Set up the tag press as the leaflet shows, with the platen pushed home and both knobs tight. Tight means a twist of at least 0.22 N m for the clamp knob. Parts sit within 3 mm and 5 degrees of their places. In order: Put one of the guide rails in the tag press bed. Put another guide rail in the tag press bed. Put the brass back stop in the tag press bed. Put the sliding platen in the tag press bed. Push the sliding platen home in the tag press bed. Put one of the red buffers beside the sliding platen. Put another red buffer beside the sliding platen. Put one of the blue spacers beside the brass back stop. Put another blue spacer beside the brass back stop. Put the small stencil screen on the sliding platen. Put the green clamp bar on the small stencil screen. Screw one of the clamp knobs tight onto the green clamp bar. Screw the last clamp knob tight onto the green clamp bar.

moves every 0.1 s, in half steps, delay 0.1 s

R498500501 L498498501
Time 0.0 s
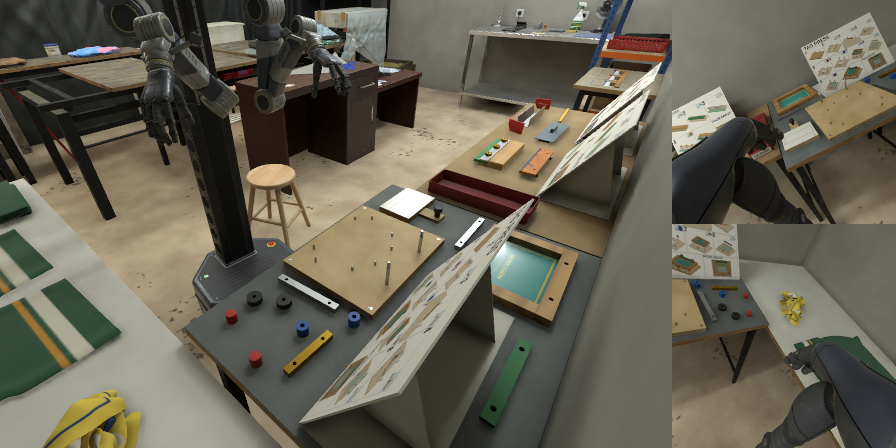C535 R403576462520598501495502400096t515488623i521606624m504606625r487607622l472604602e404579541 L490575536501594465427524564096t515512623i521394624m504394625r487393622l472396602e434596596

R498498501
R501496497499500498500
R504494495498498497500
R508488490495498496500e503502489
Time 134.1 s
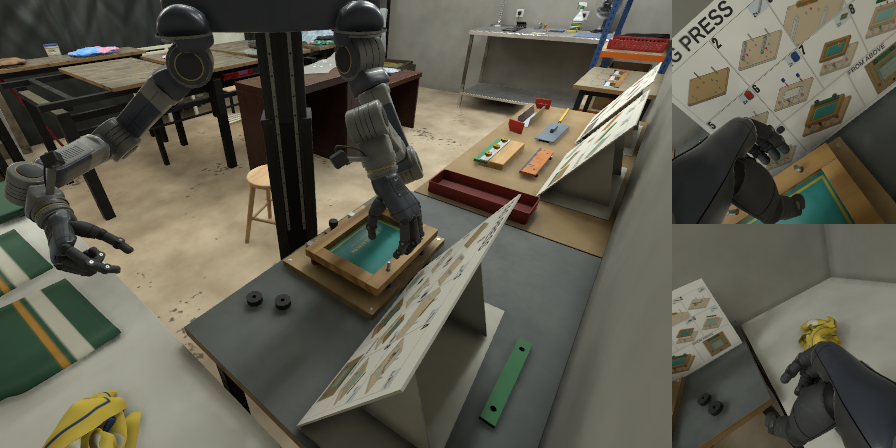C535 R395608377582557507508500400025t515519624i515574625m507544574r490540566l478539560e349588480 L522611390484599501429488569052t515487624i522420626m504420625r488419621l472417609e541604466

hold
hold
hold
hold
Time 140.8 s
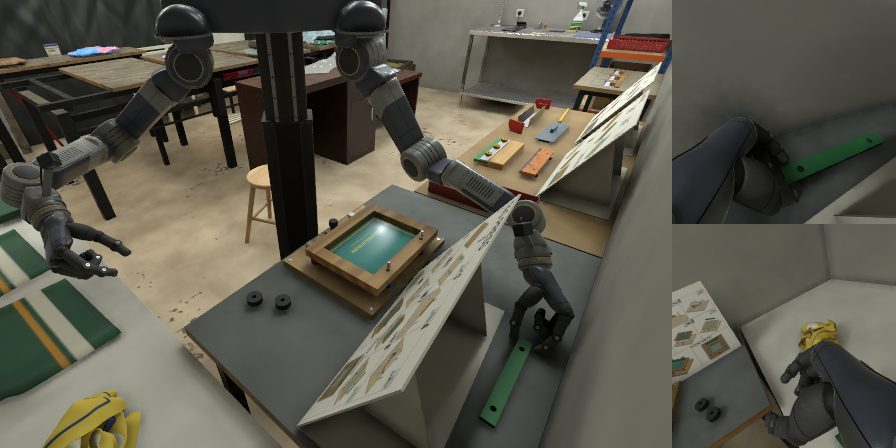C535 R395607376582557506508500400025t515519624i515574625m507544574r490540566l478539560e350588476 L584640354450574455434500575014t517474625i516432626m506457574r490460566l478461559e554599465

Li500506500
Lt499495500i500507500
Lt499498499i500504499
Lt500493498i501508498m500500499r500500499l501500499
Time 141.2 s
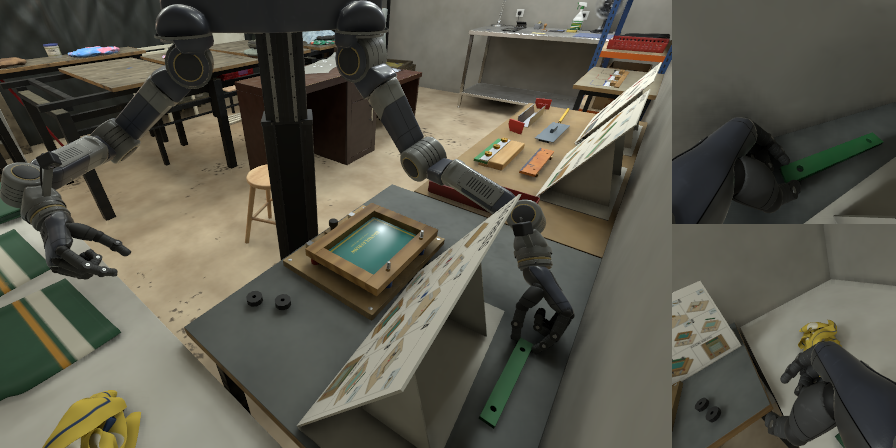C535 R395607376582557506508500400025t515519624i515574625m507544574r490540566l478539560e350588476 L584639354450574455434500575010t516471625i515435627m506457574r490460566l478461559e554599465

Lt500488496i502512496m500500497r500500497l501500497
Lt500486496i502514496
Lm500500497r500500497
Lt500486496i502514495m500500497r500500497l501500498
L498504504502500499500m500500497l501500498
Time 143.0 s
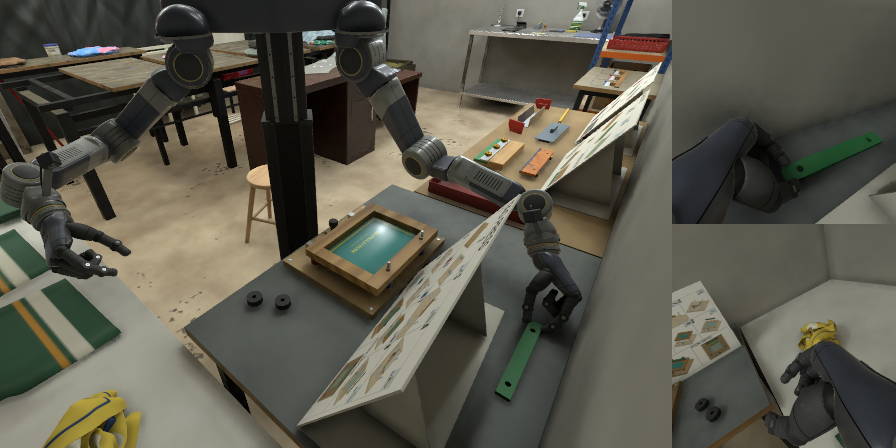C535 R395607376582557506508500400025t515519624i515574625m507544574r490540566l478539560e350588476 L595639366450574455434501575008t517469624i515436625m506455563r490457556l478458551e556600470

L546506551
L540506546
L533506538
L519506523
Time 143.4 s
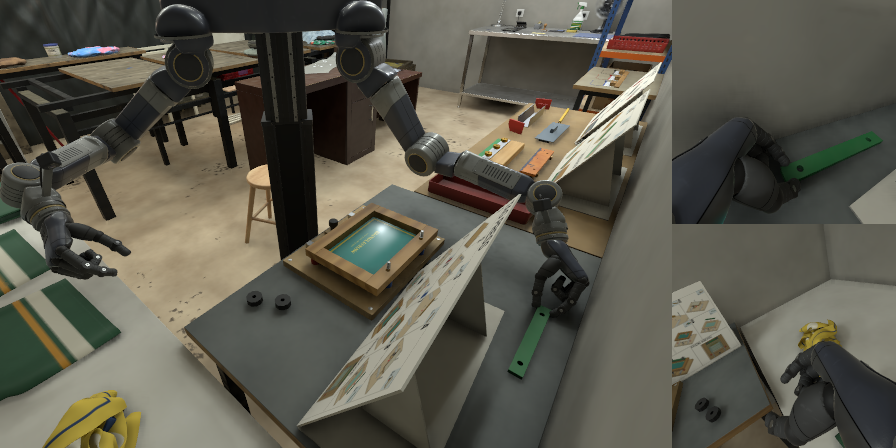C535 R395607376582557506508500400025t515519624i515574625m507544574r490540566l478539560e350588476 L604639375450574455434501575008t517469624i515436625m506455563r490457556l478458551e558599473

L509506511t498487496
hold
hold
L501500502500500500500
hold
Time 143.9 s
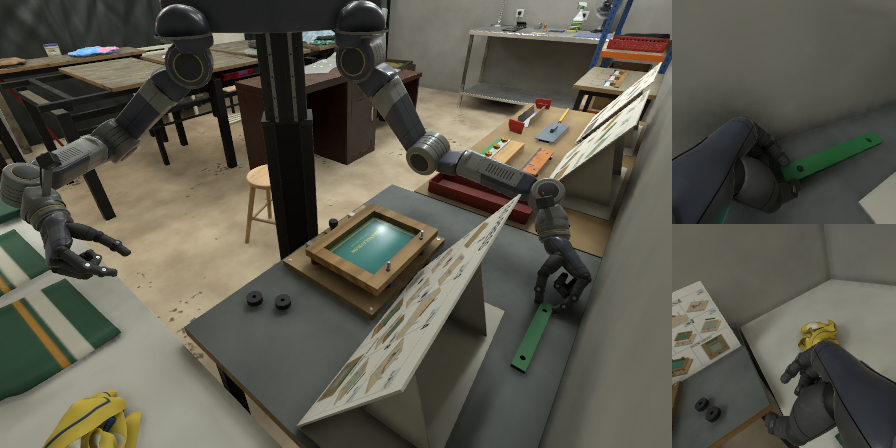C535 R395607376582557506508500400025t515519624i515574625m507544574r490540566l478539560e350588476 L605639377450574455434500575009t517470624i515436625m506455563r490457556l478458551e559599474

hold
hold
L499498503
hold
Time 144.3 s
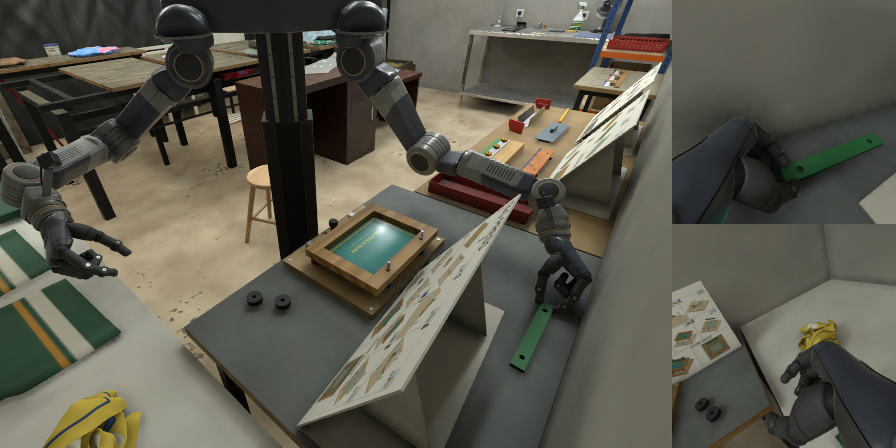C535 R395607376582557506508500400025t515519624i515574625m507544574r490540566l478539560e350588476 L606639377450574455434501575008t516469624i515436625m506455563r490457556l478458551e559599474

hold
Lt500493498
Lt500492498
L499508503t500495498i501506498m500500501r500500501l501501501
L499510506t499505500i500496500m500500504r501503503l501502503
L499512506503500501500t498515501i499485501m500501509r501503506l501501505
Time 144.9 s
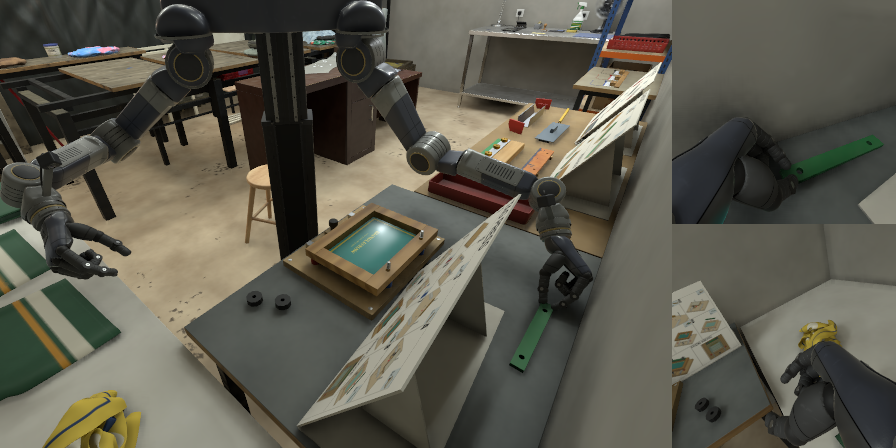C535 R395607376582557506508500400025t515519624i515574625m507544574r490540566l478539560e350588476 L606639376450574455434501575001t517465623i516442624m506456563r490457556l478458551e559599474

Lt498518501i499482501m500501507r500501505l500502505
Lt497520501i498481501r500500504l500501503
Lt498513500i499488500m500500502r500500502
Lt498509500i499492500m500500504r500500502l500500502
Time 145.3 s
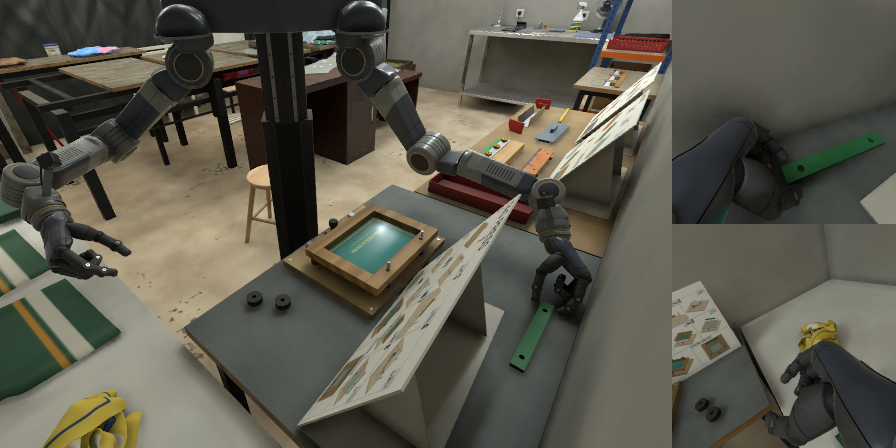C535 R395607376582557506508500400025t515519624i515574625m507544574r490540566l478539560e350588476 L606640377450574456434500575023t516479624i516427625m506457571r490460562l478460556e559599474

Lr500500502
Lt498504501r500500502
L499502503t499495500i500503500r500500502l501500501
L498490504t500488500i501509500m500500497r500500499l501500499
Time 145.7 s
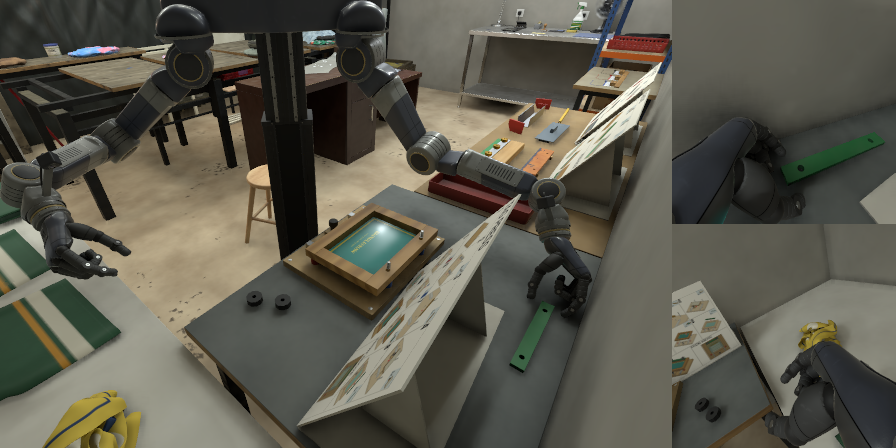C535 R395607376582557506508500400025t515519624i515574625m507544574r490540566l478539560e350588476 L606640377450574456434500575033t516486624i515420625m506457574r490460565l478460558e559599474

L497470502t500483498i501514499r500500497l501500497
L489450490i501511499m500500497
L474440474t499507501i499495501m500500502r500500502l500500502
L467448466i499491501r500500502l500501503
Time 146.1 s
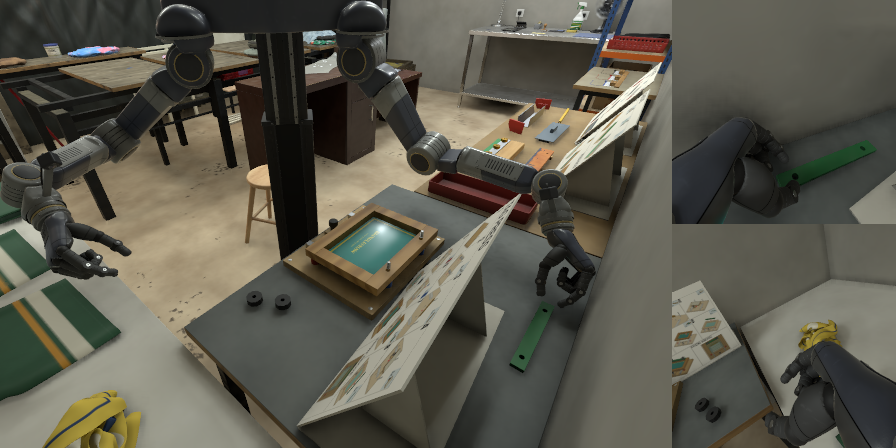C535 R395607376582557506508500400025t515519624i515574625m507544574r490540566l478539560e350588476 L604633375450575456434500575011t516471623i516433624m506457571r490460562l479460556e559599474

L471466469
L483484480t500504500r500500502l500500501
L493494493
hold
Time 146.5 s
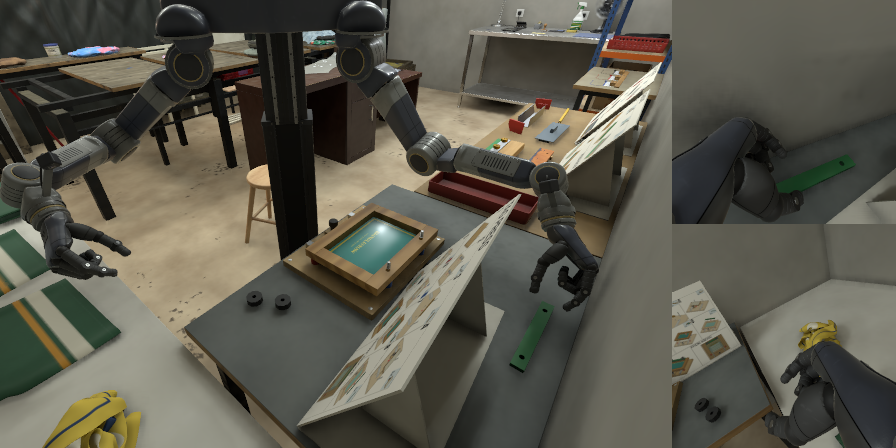C535 R395607376582557506508500400025t515519624i515574625m507544574r490540566l478539560e350588476 L599626369450575456434500575028t515483625i515423625m506457574r490460565l479461559e559598472

hold
hold
Lt500501500i500498500
Lt500508501i499491501
Lt500518501i500482501
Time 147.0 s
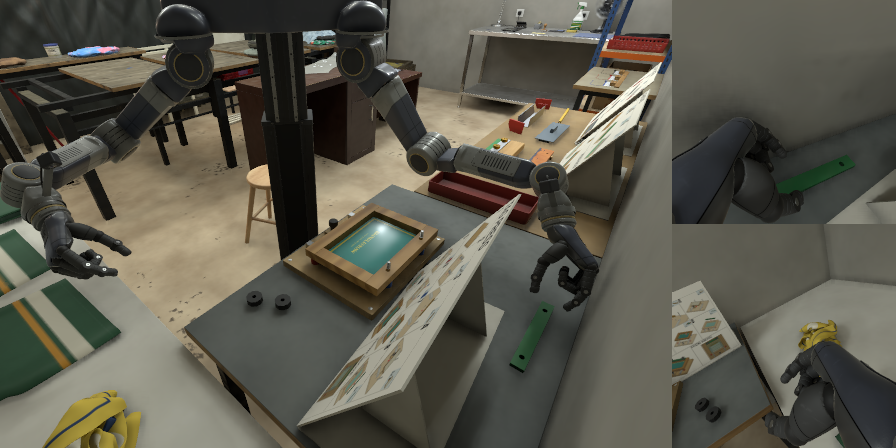C535 R395607376582557506508500400025t515519624i515574625m507544574r490540566l478539560e350588476 L599626369450575456434500575028t515483624i515423625m506457574r490460566l479461559e559598472

L499498503t501521500i500476499
Lt501520498i501483498
Lt500514497i500489497
hold
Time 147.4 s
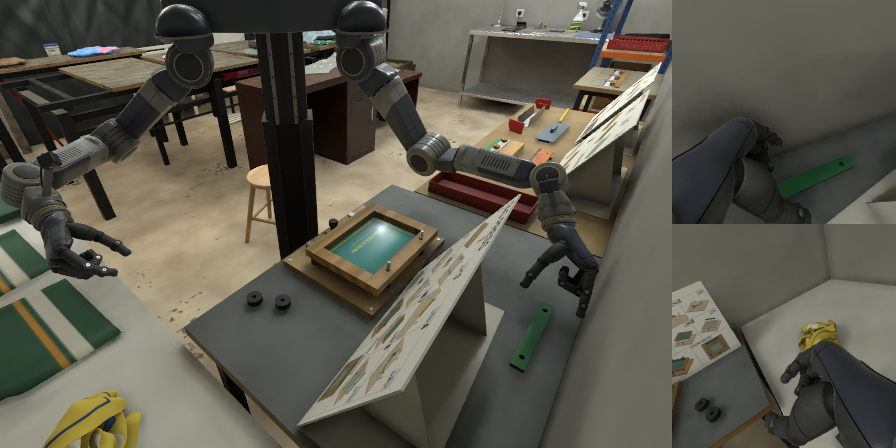C535 R395607376582557506508500400025t515519624i515574625m507544574r490540566l478539560e350588476 L599626369450575456434500575061t515504625i515398625m506457574r490460566l479461559e559599472

Lt500504499
Li500496499
hold
L499502503502498496500t500485502i500508501
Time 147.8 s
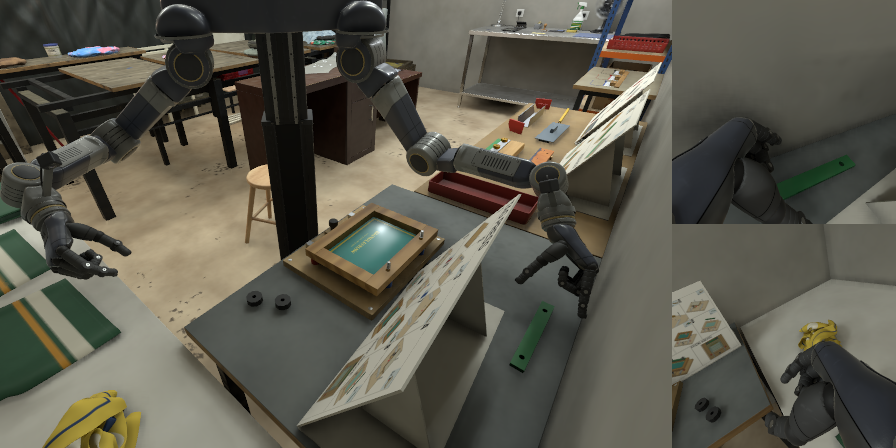C535 R395607376582557506508500400025t515519624i515574625m507544574r490540566l478539560e350588476 L599626369450575456434500575070t515512623i515398625m506457574r490460566l479461559e559599472

L500508504507496493500t500483500i500511501
L496516500511494488500t500485498i500513500
L489524493517490482500t500490492i500511492
L475528478521488477500t500489485i500512486
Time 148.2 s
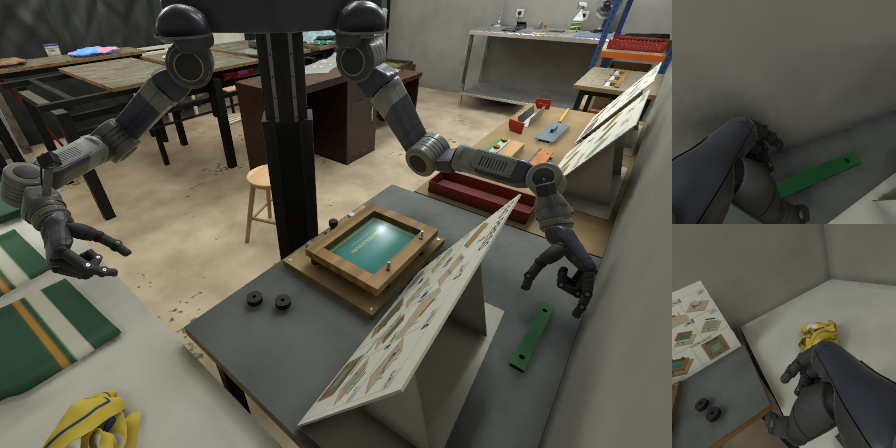C535 R395607376582557506508500400025t515519624i515574625m507544574r490540566l478539560e350588476 L599629370455579458432499573049t515496623i515408625m506457574r490460566l479461559e558599472

L461528461523486476500t500490486i501511484
L457524454519488481500t500494494i501505494
L466516460513492487500t501494495i501504495m500500499r500500499l500500499
L478508476509496492500t501497498i501501498m500499500r499500500l500500501
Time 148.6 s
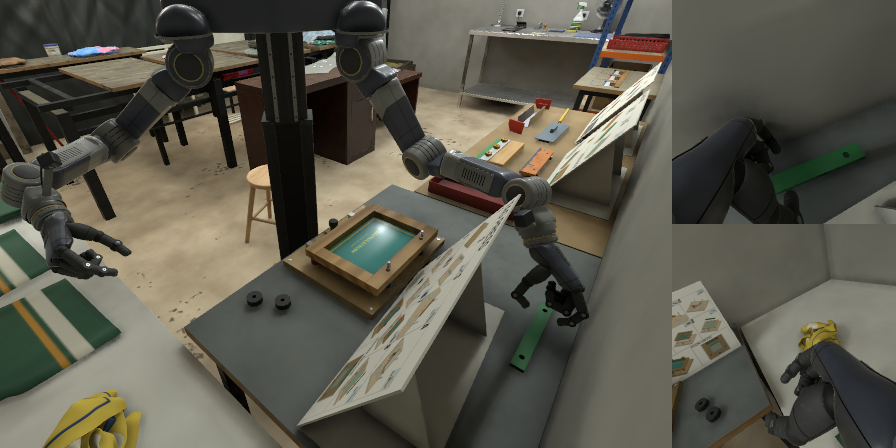C535 R395607376582557506508500400025t515519624i515574625m507544574r490540566l478539560e350588476 L593635362472591469425500566030t515485609i516422610m506457574r490460566l479461559e555599468

L490502492t500501500i500500499l501500500
Lt500496498i501505498m500500499r500500498l500500499
Lt500500499i500501499m500500501r501500500l501500500
hold
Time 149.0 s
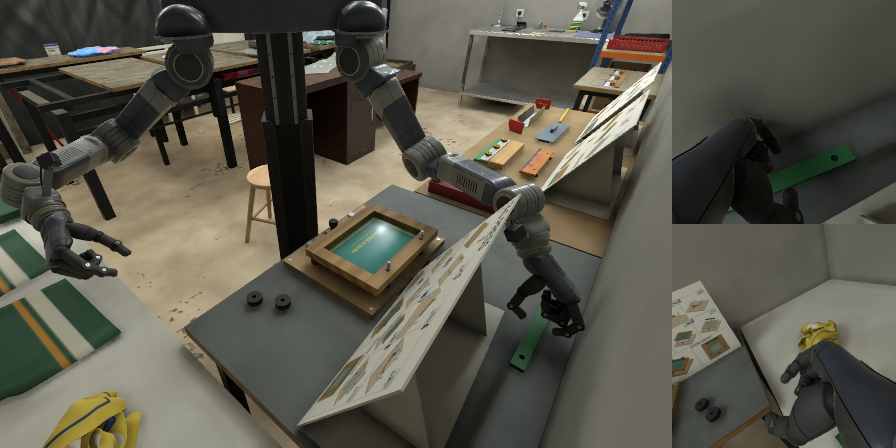C535 R395607376582557506508500400025t515519624i515574625m507544574r490540566l478539560e350588476 L590637359475593472424500565027t516482608i516424609m506456574r490460566l479461559e555598464

L500508500t500501500i500501500m500500501r500500501l500500501
L500522500t500498499i500504499m500500499r499500499l500500499
L501530502500502500500t500497500i500503500m500501500r499500500l499500500e501500502
L499532503l501500500e501500502
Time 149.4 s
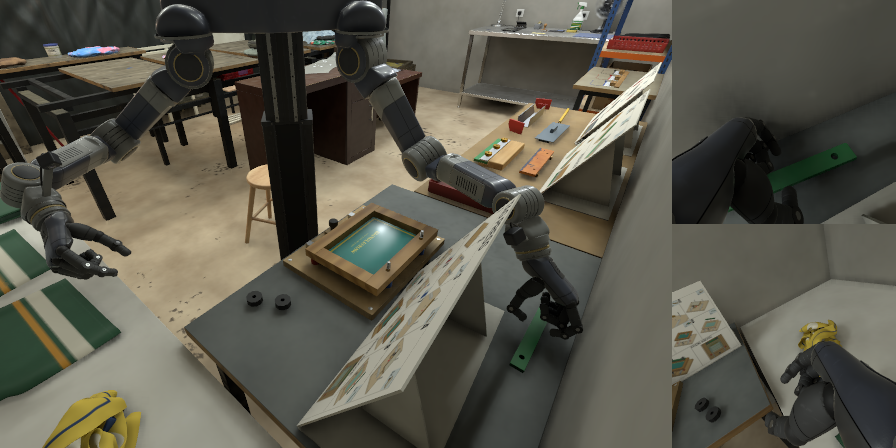C535 R395607376582557506508500400025t515519624i515574625m507544574r490540566l478539560e350588476 L590639359475593472424500565024t516481606i517427607m506456574r490460566l479461559e554598464

L501524502t500496499i500503499m500500498r500499498l500500499
Lt500502500i500501500m500499500r500500501l501500500
Lt500498500i500503500m500500499r500500499
Lt500500501i500499501m500500501r500500501l500500501
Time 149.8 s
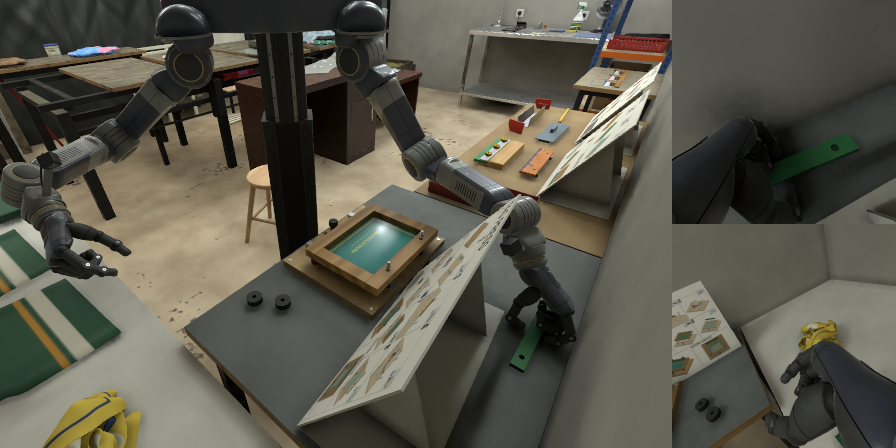C535 R395607376582557506508500400025t515519624i515574625m507544574r490540566l478539560e350588476 L590644359475593472425500566020t517478606i517430607m506456573r490460565l479461559e554599464

hold
Lt501496501i501504501m500500501r500500501
Lt501495500
Li500505500
Lt500497500i500505500
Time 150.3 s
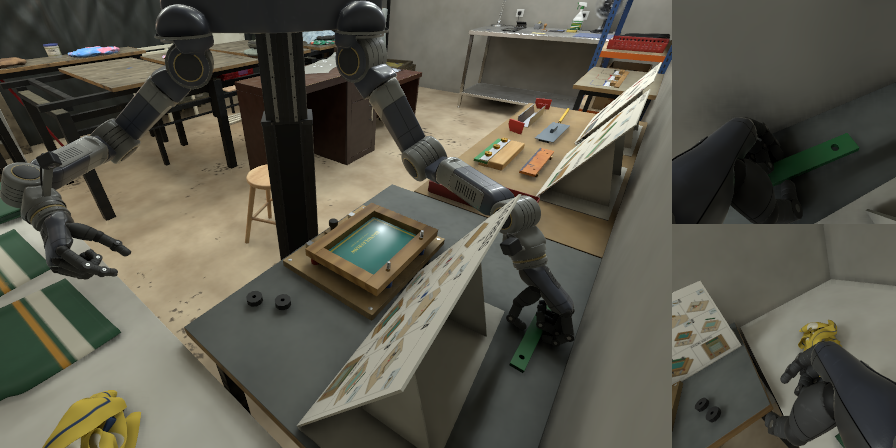C535 R395607376582557506508500400025t515519624i515574625m507544574r490540566l478539560e350589476 L590644359475593472425500566014t518474606i518434608m506457574r490460566l478461559e554599464

Lt500498500i500505500
Lt500498500i501505500
L499502503t499501499i500501499
Lt500498499i501503498m500500498r500500498l501500499
Lt500494498i501506497m500500497r500500497l501500497
Lt500493498i501507497m500500497
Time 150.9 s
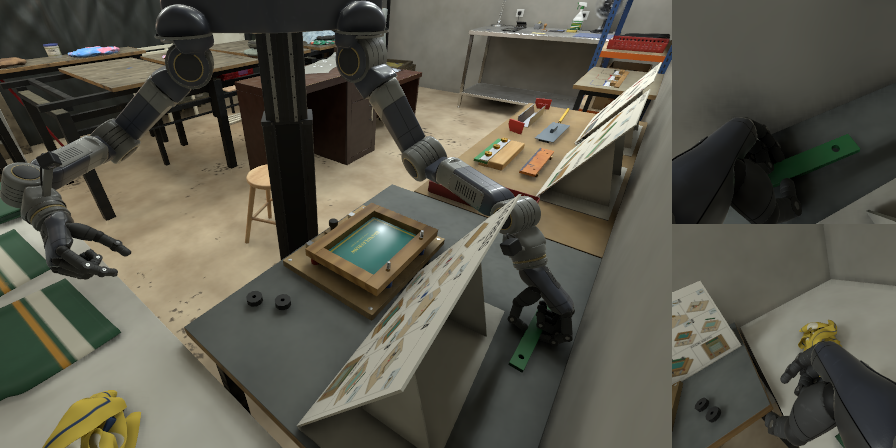C535 R395607376582557506508500400025t515519624i515574625m507544574r490540566l478539560e350589476 L590644359475593472425500566011t517473606i518437607m506457574r490460566l479461559e554599464

Lt500493498i501508497m500500497r500500497
Li501509497m500500497r500500497l501500498
Lm500500497l501500498
Lm500500497r500500497l500500498
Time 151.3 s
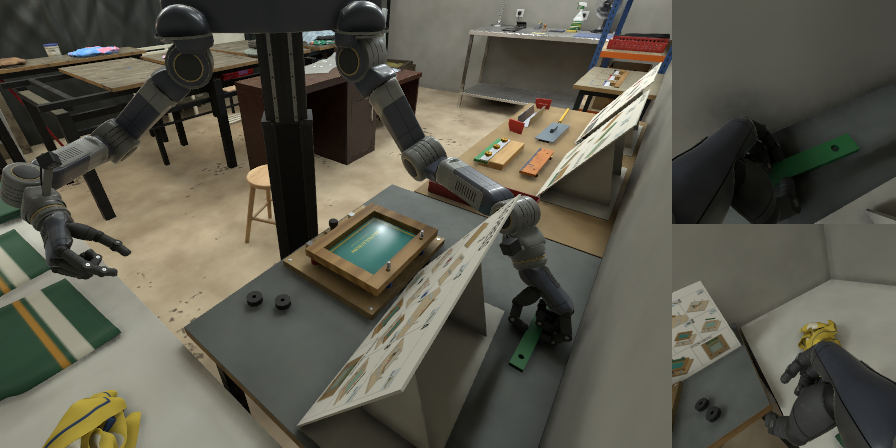C535 R395607376582557506508500400025t515519624i515574625m507544574r490540566l478539560e350589476 L590644359475593472425500566010t518471606i518437608m506456570r490460562l479461556e554599464

Lm500500497l500500498
L501490502
L501470502m500500497r500499497l500499498
L515456517t500494497i501508496m500500497l500499498
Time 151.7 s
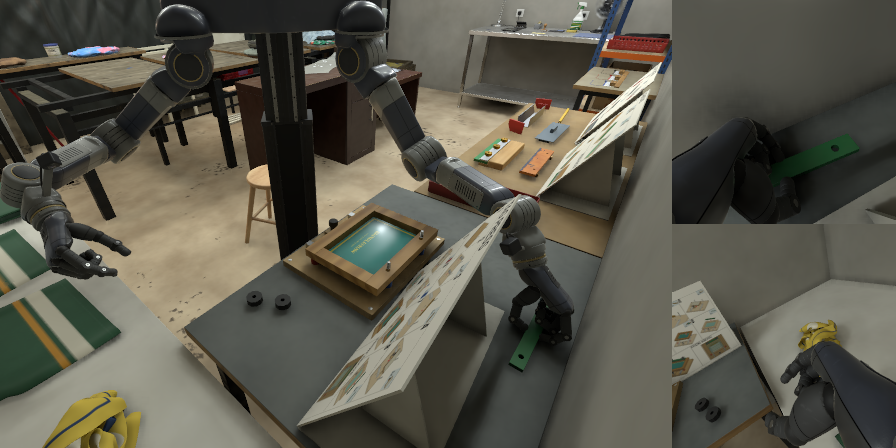C535 R395607376582557506508500400025t515519624i515574625m507544574r490540566l478539560e350589476 L590643359475593473425499566010t518471607i518437608m506456566r490460559l479461554e554599465

L538460545t500497498i501505497
L554474568t500496498i501506497m500499498r500499499l500499499
L565486577498502501500t500495497i501507496l500499499
L570492581i501508496r500498499
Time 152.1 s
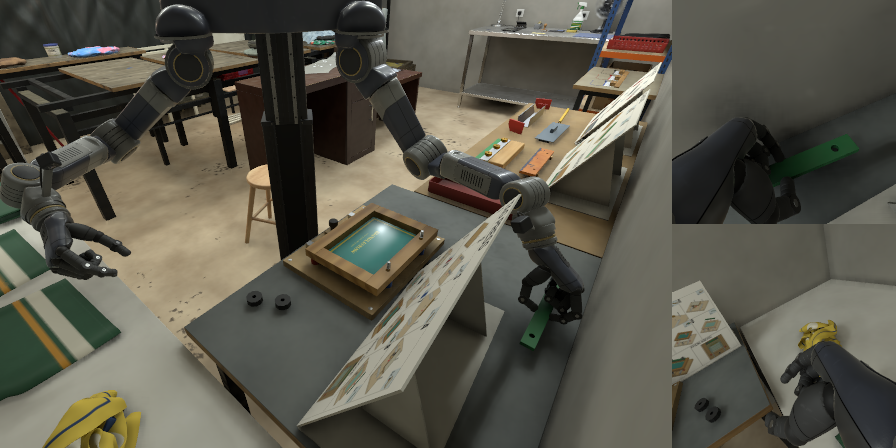C535 R395607376582557506508500400025t515519624i515574625m507544574r490540566l478539560e350589476 L597636367475593472425500566010t518471607i518437608m506456563r490459557l478459552e556600470

L568494582t501494497i502509496
L557472568e518496533
L538438549t500493497e525486522
L506420543r499499500e515492521
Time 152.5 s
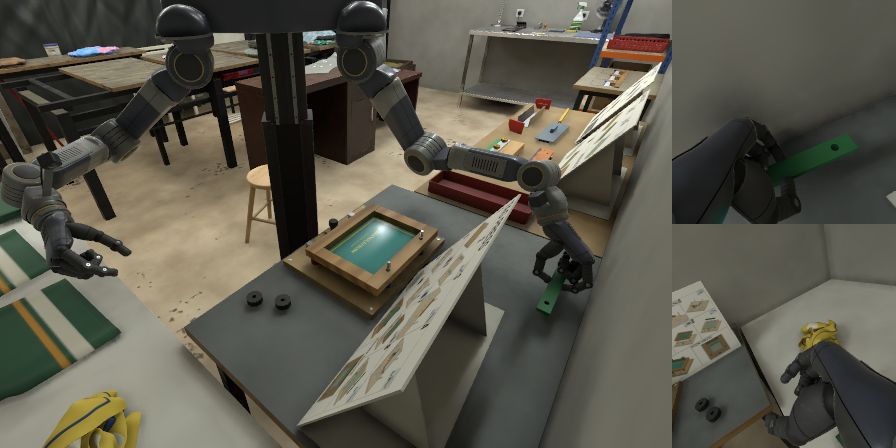C535 R395607376582557506508500400025t515519624i515574625m507544574r490540566l478539560e350589476 L611633384475592472425500566010t518471607i518437608m506455563r490458556l478459551e559601478

L468428551
L442450562
L429472571
L425488576
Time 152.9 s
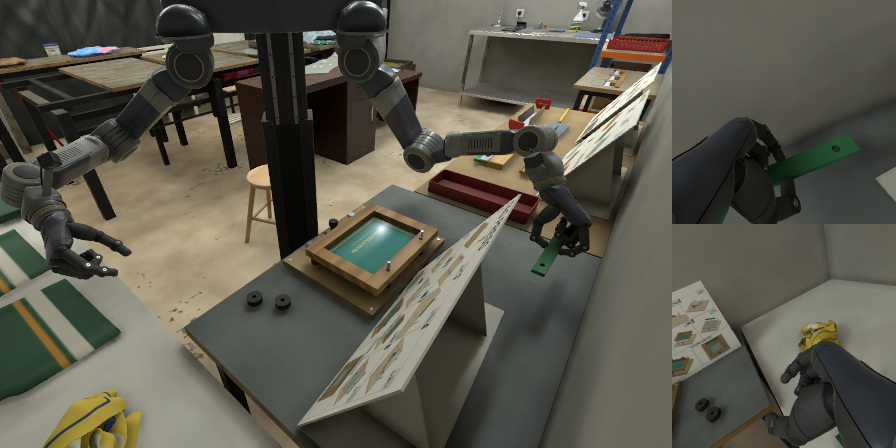C535 R395607376582557506508500400025t515519624i515574625m507544574r490540566l478539560e350588476 L607619395475593471425500566010t518471607i518437609m506455563r490457556l478459551e558603485

L422494575
L420494572501500502500
L415496567
L412498562
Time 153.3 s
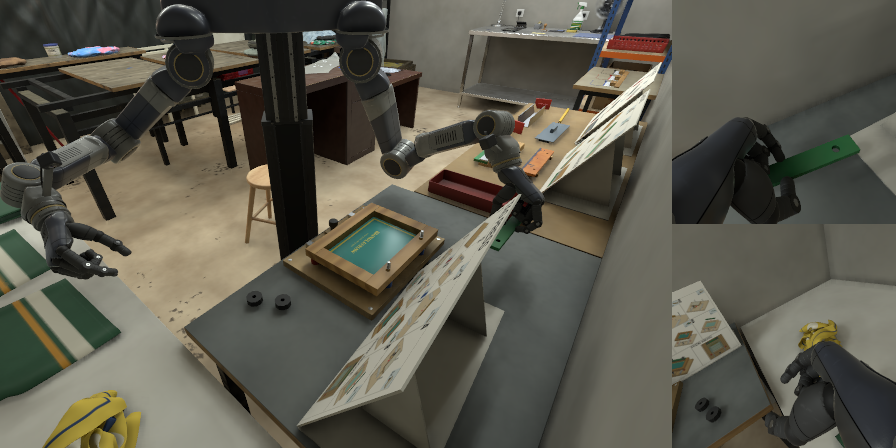C535 R395607376582557506508500400025t515519624i515574625m507544574r490540566l478539560e350588476 L590617410476593471425501566010t518471607i518437609m506455563r490457556l478459551e542612493

L408500557
L404502551503500501500
L400502539
L397502520
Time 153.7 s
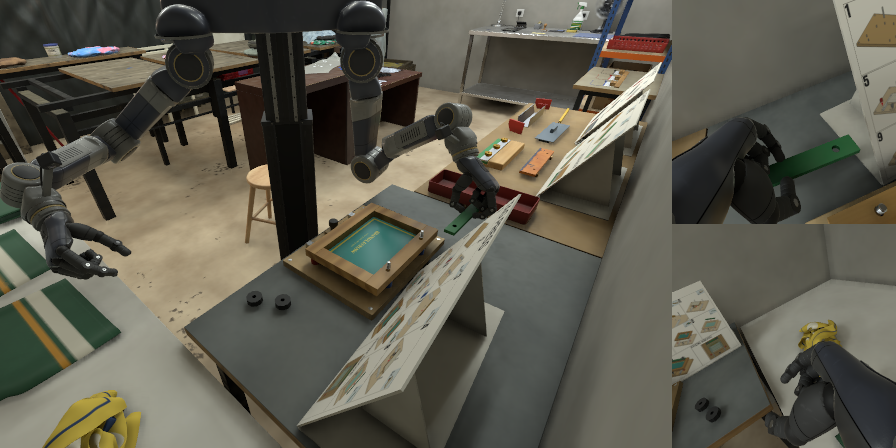C535 R395607376582557506508500400025t515519624i515574625m507544574r490540566l478539560e350588476 L570616423476593471424501565010t518471607i518437609m506455563r490457556l478459551e519618497

L396502499501500502500
L403504473e424486514
L418504448e474494514
L434504428e531506509
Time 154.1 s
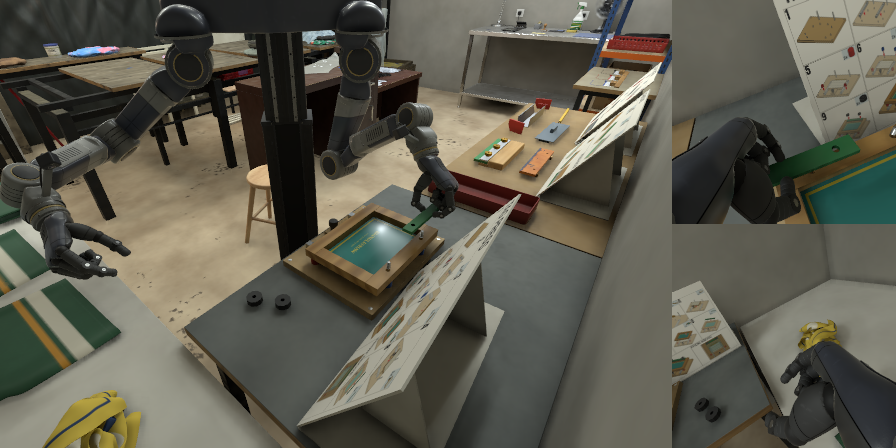C535 R395607376582557506508500400025t515519624i515574625m507544574r490540566l478539560e350588476 L548617422476593472424500565010t518471607i518437609m506455563r490457556l478459551e498616499

L446508418498500501500e582514498
L464514431
L479524454
L489522479
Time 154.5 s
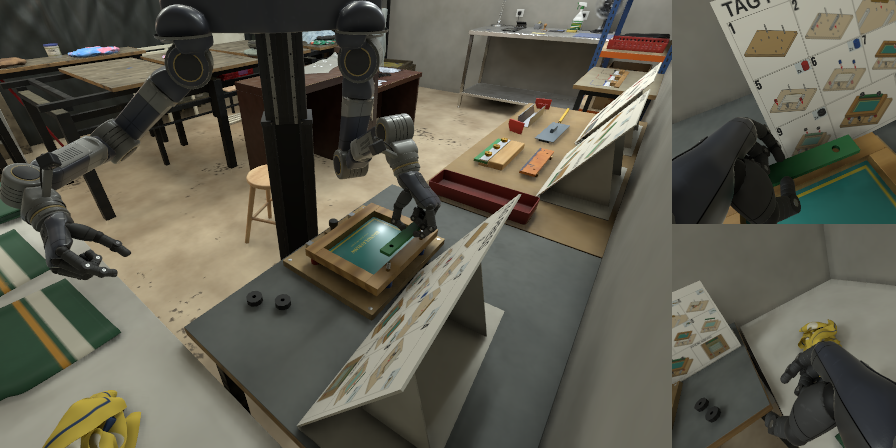C535 R395607376582557506508500400025t515519624i515574625m507544574r490540566l478539560e350589476 L536619406476593472424500565010t518471607i518437609m506455563r490457556l478459551e510618499

L494510494
hold
L502500503
hold
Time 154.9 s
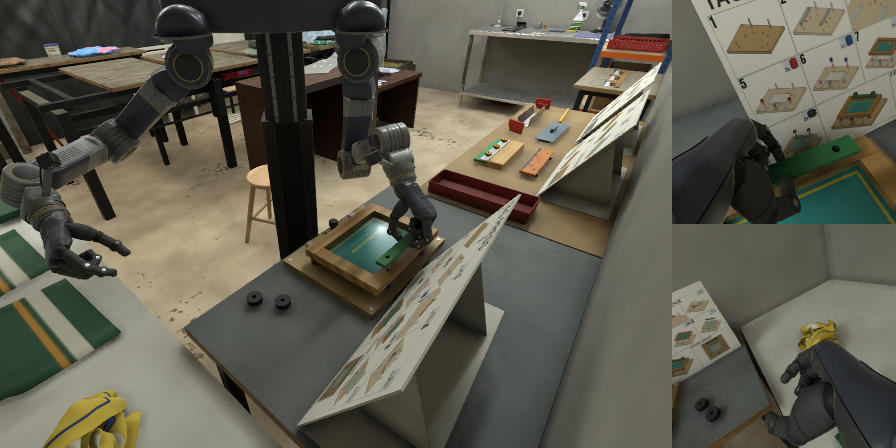C535 R395607376582557506508500400025t515519624i515574625m507544574r490540566l478539560e350588476 L534622403476593471424500565010t518471607i518437609m506455563r490457556l478459551e511618499

hold
hold
hold
L504500500501496502500
L506504499502494503500
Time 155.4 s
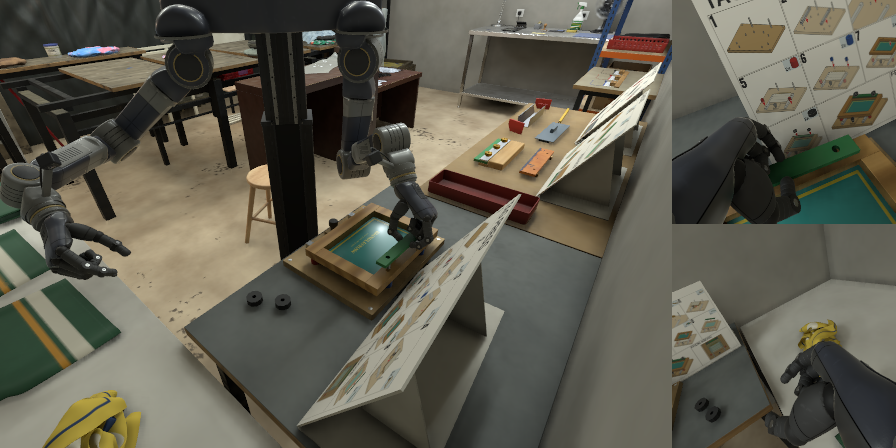C535 R395607376582557506508500400025t515519624i515574625m507544574r490540566l478539560e350588476 L534622403476593471424500565010t518471607i518437609m506455563r490457556l478459551e510618499

L504508500
L503510501
L501510502
L501510502
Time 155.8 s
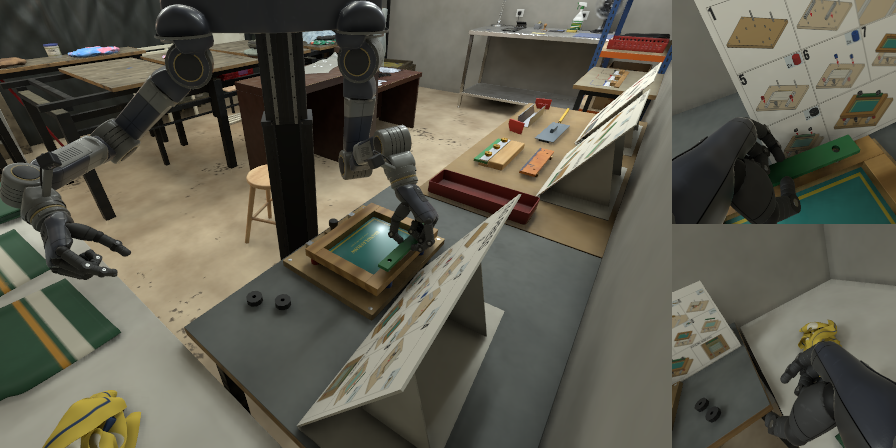C535 R395607376582557506508500400025t515519624i515574625m507544574r490540566l478539560e350588476 L535624402475593472422498563010t518471607i518437609m506455563r490457556l478459551e511618499

L501510502
L502510503
L502510503
L501510502t501493497
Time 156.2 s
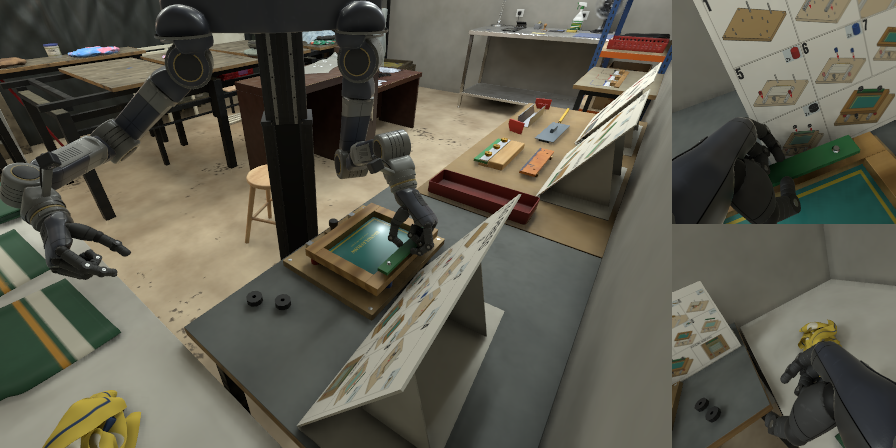C535 R395607376582557506508500400025t515519624i515574625m507544574r490540566l478539560e350588476 L535626402475593472422498563010t518471607i518437609m506455563r490457556l478459551e508617500

L501510502
L502512503
L502510503
L503510501501500502500
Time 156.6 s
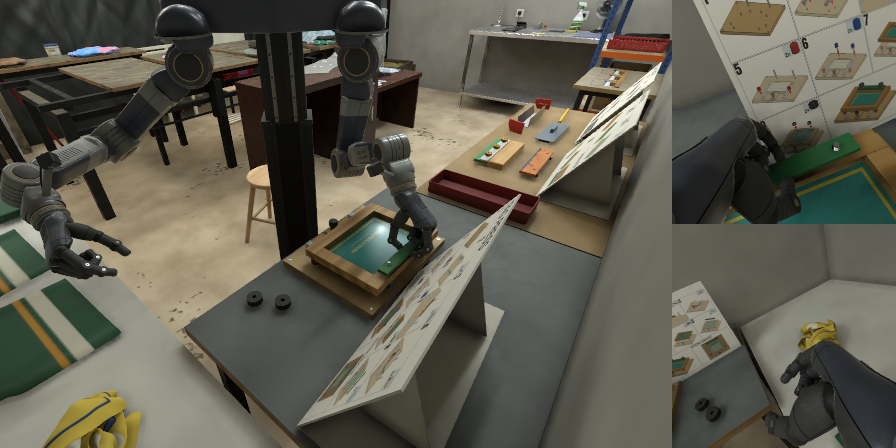C535 R395607376582557506508500400025t515519624i515574625m507544574r490540566l478539560e350588476 L535628403475592471422499563010t518471607i518437608m506455563r490457556l478459551e506617500

L503498501500500500500
L503496501500500500500
L501498502
hold
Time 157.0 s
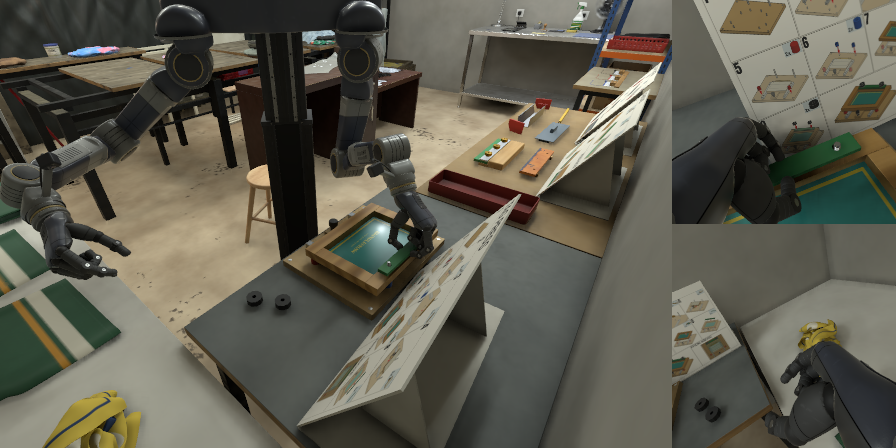C535 R395607376582557506508500400025t515519624i515574625m507544574r490540566l478539560e350589476 L535628402475593471423499563010t518471607i518437608m506455563r490457556l478459551e506617500

hold
hold
L501500502
L501504502
L501508502
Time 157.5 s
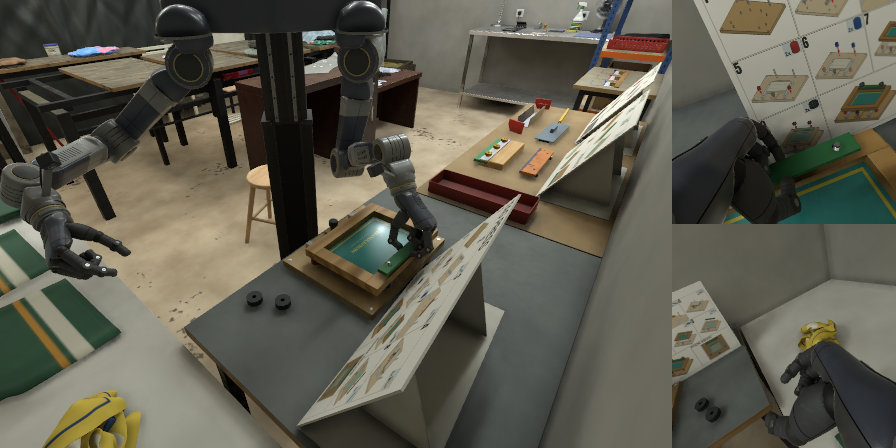C535 R395607376582557506508500400025t515519624i515574625m507544574r490540566l478539560e350588476 L535628402475592471423499563010t518471607i518437608m506455563r490457556l478459551e506617500

L501508502501500502500
hold
hold
L503500501500500500500
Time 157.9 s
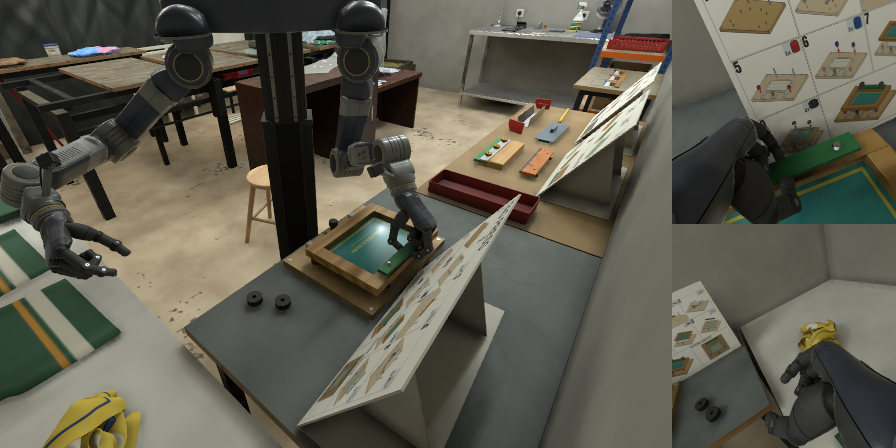C535 R395607376582557506508500400025t515519624i515574625m507544574r490540566l478539560e350588476 L535628402475592471423498563010t519471606i518437608m506455563r490457556l478459551e505617500

hold
hold
hold
L501500502
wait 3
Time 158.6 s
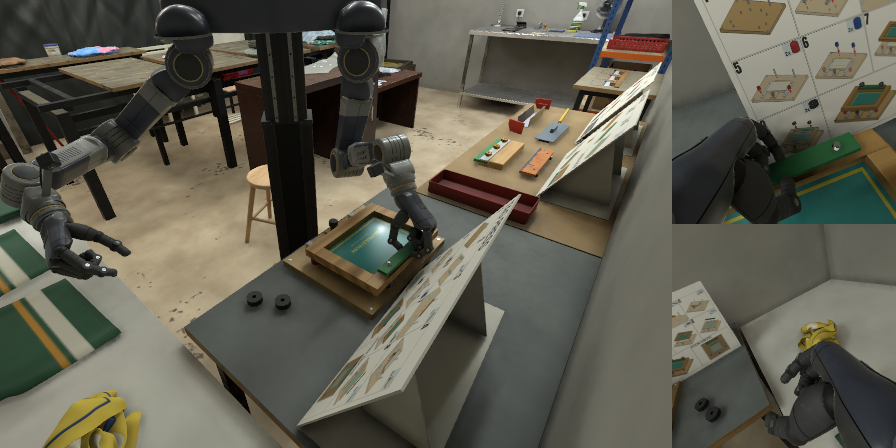C535 R395607376582557506508500400025t515519624i515574625m507544574r490540566l478539560e350588476 L535628402475592471423499563010t518471607i518437608m506455563r490457556l478459551e505617500

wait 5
Lt500497499i500505498
L501504502t499500500i500501500
L501506502t500502500i500499500
Lt500503501i500497500
Lt500505501i500496499
Lt499508500i499490500m500501503r500501502l500501501
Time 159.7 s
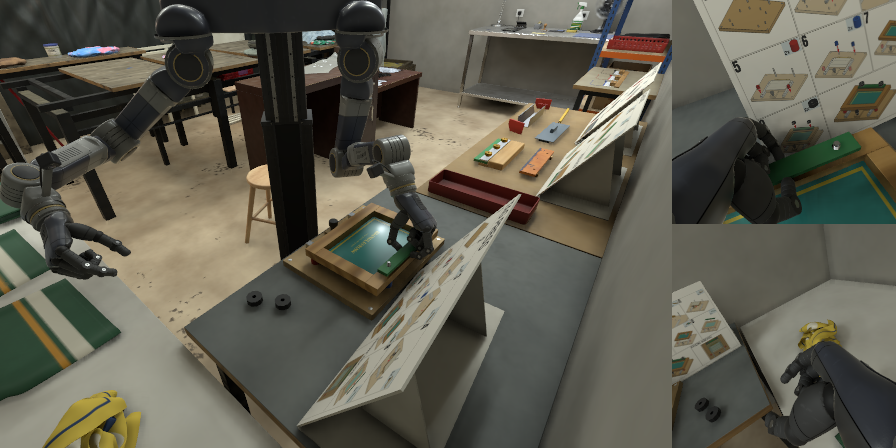C535 R395607376582557506508500400025t515519624i515574625m507544574r490540566l478539560e350588476 L535629402475592471423499563012t518473607i518436608m506455563r490457556l478459551e505617500

Lt498513500i498485499m500501506r500500504l501503503
Lt498512500i498490500r500501504l501502505
Lt499505500i499496500m500500506
Lt499500499m500500506r500503504
